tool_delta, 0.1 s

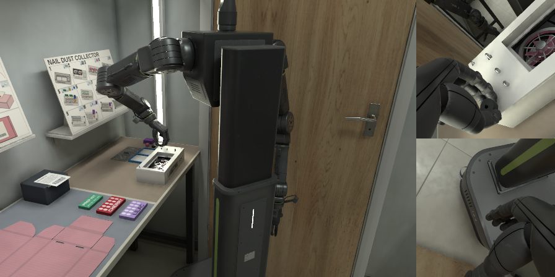R 343 889 1197, 29 82 49, -43 57 -70, 81, tips 13 -10 103, 18 89 104, 3 90 105, -11 90 102, -24 88 86. L -219 565 1375, 0 100 1, -97 0 23, 12, tips 14 -28 104, 21 -50 105, 6 -53 106, -8 -35 47, -18 -35 43. Base. Camera 1400, 1 36 93, 100 -2 0

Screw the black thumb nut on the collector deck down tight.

R500500500500500500500t500500500 L498500499501501537488t496490497i499506498m500507497r500501500l501501500 B500500500
